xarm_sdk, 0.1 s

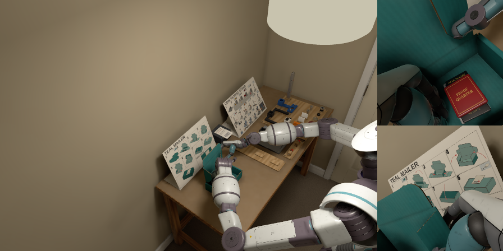R 818 50 115, -11 89 -44, 99 12 0, 19, tips 21 39 152, 30 78 154, 6 77 154. L 724 155 11, -37 -4 -93, -92 -10 37, 0, tips 20 -47 152, 30 -61 153, 6 -63 153. Base. Camera 35 973 1493, 56 -49 -66, -71 -70 -8
right.set_servo_cartesian([818.3, 50.2, 115.1, -179.8, -64.1, 96.5])
right.set_gripper_position(132)
right.move_thumb(20.8, 38.7, 152.0)
right.move_index(29.7, 78.3, 153.8)
right.move_middle(5.7, 77.0, 153.6)
left.set_servo_cartesian([724.1, 155.4, 11.3, 158.4, -0.2, -83.5])
left.set_gripper_position(0)
left.move_thumb(19.8, -47.2, 152.0)
left.move_index(30.4, -61.2, 152.8)
left.move_middle(5.7, -62.5, 153.3)
base.move(0.0, 0.0, 0.0)

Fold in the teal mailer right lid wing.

right.set_servo_cartesian([819.2, 53.2, 114.1, -179.6, -64.1, 96.2])
right.set_gripper_position(113)
right.move_thumb(22.0, 40.1, 151.3)
right.move_index(29.8, 77.7, 153.2)
right.move_middle(5.7, 76.6, 153.4)
left.set_servo_cartesian([721.5, 154.8, 4.7, 158.0, -0.1, -83.6])
left.move_thumb(20.1, -48.4, 152.1)
left.move_index(31.0, -64.9, 154.2)
left.move_middle(5.7, -62.2, 153.6)
